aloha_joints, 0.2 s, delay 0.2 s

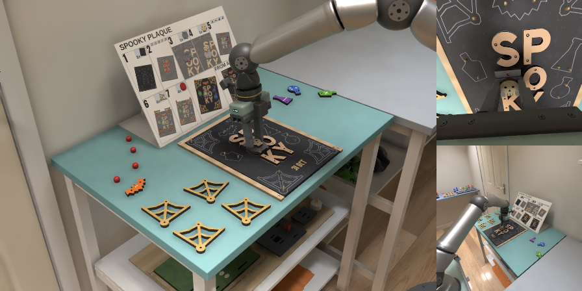R joints -22 58 8 62 -2 69 29, 602 299 843, -18 0 -98, -1 -100 0, 31. Torso joints 491. Base. Camera -40 1132 1537, 56 -61 -56, -74 -67 -1
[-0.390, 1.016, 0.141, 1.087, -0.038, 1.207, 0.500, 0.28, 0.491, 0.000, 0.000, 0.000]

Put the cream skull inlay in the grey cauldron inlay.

[-0.390, 1.022, 0.141, 1.088, -0.038, 1.200, 0.500, 0.21, 0.491, 0.000, 0.000, 0.000]
